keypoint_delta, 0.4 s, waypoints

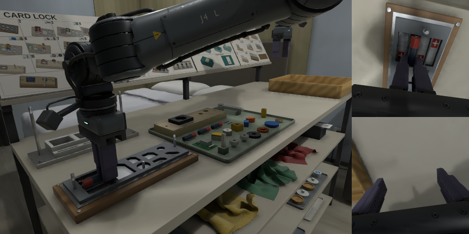R 493 49 1113, 0 100 0, -73 0 -69, 94. L -143 229 399, 0 100 1, -69 0 73, 13. Base. Camera 271, -1 29 96, 100 3 0

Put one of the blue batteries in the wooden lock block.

R500500500 L501502499504500496495500505 B500500500
